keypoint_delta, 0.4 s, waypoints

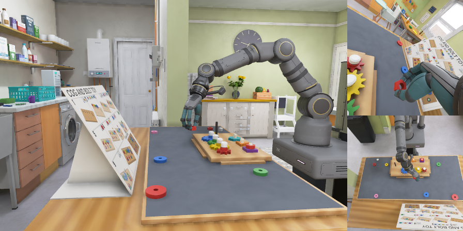R 66 155 814, -1 100 0, -64 -1 -77, 23, tips 13 20 104, 17 55 105, 3 56 105. Base. Camera 265, 0 14 99, 100 -1 0

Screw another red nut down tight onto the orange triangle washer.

R502503509490500489510500511t503526491i499482494m501492497 B500500500
